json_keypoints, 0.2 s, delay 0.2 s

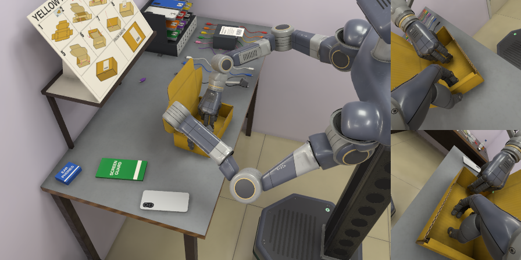R 510 -41 17, 0 -1 -100, 15 99 -1, 29, tips 15 24 124, 24 67 125, 6 69 125, -10 41 62, -21 40 56. L 545 107 35, 4 14 -99, 15 98 14, 6, tips 16 -36 124, 23 -57 122, 6 -56 122, -10 -44 55, -22 -41 51. Base. Camera 273 907 1005, 21 -65 -73, -96 -29 -2
{"right": {"points": [510.1, -40.4, 137.0, 506.4, -65.6, 17.2, 513.9, -16.7, 16.9], "thumb": [14.7, 23.6, 124.1], "index": [23.6, 67.5, 124.7], "middle": [6.1, 68.6, 124.7], "ring": [-10.0, 41.3, 62.3], "little": [-21.1, 39.8, 56.4]}, "left": {"points": [539.9, 90.1, 153.4, 547.1, 119.5, 36.6, 543.2, 93.8, 32.8], "thumb": [15.8, -35.7, 123.6], "index": [22.5, -57.4, 122.4], "middle": [6.3, -56.3, 121.7], "ring": [-10.1, -43.8, 55.0], "little": [-21.9, -40.7, 51.1]}, "base": [0.0, 0.0, 0.000]}

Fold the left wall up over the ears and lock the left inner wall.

{"right": {"points": [510.2, -41.1, 125.0, 506.4, -64.0, 5.0, 513.3, -18.0, 5.1], "thumb": [14.8, 27.3, 124.1], "index": [23.8, 68.0, 125.3], "middle": [6.0, 68.7, 124.7], "ring": [-10.1, 41.3, 62.2], "little": [-21.0, 39.8, 55.6]}, "left": {"points": [541.3, 88.4, 132.2, 545.8, 117.3, 15.4, 542.9, 97.7, 12.1], "thumb": [17.2, -54.8, 116.5], "index": [22.4, -56.4, 122.1], "middle": [5.5, -54.0, 121.5], "ring": [-10.2, -43.4, 55.4], "little": [-21.6, -41.3, 51.1]}}
